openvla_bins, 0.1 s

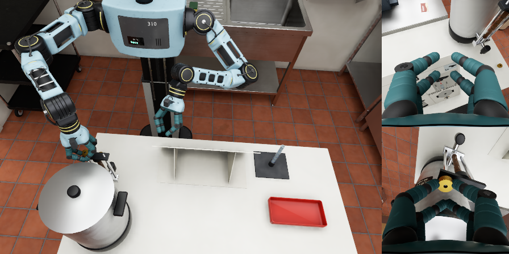R -370 100 872, 3 72 69, 96 -22 19, 16, tips 20 -16 129, 19 17 130, -19 6 126, -19 -3 125. L -95 13 941, -30 93 20, -92 -34 20, 17, tips 19 17 131, 19 -17 131, -19 -17 131, -19 17 131. Base. Camera 1984, 3 -57 -82

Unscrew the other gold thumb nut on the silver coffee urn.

130 126 129 129 103 90 3 128 128 129 128 128 128 128 128 128 128 128 128 128 128 128 128 128 128 40 128 128 128 128 128 128 128 128 128 128 128 128 128 128 128
